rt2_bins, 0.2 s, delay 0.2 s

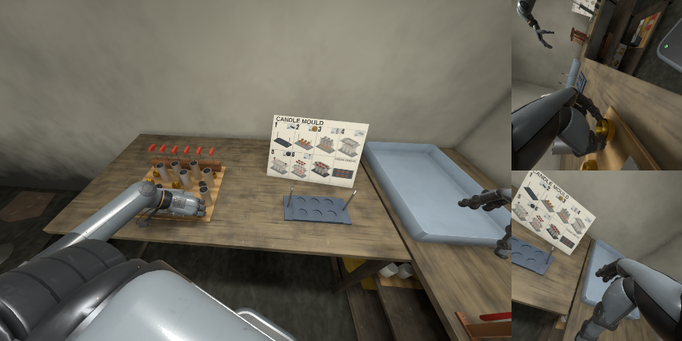R 514 -328 298, 0 -1 -100, 99 15 -1, 96, tips 17 -13 122, 29 106 123, 6 107 125, -18 107 121. L 356 413 45, 50 3 -86, -24 97 -10, 13, tips 14 -25 123, 25 -65 125, 6 -44 71, -13 -40 63. Base. Head 27 45. Camera 123 38 646, 63 32 -70, 46 -89 0

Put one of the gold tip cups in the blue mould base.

0 128 128 128 128 128 128 0 128 128 128 128 128 128 128 128 128 128 128 128 132 96 130 128 128 128 255 129 126 128 128 130 128 128 128 127 128 128 127 128 128 128 128 128
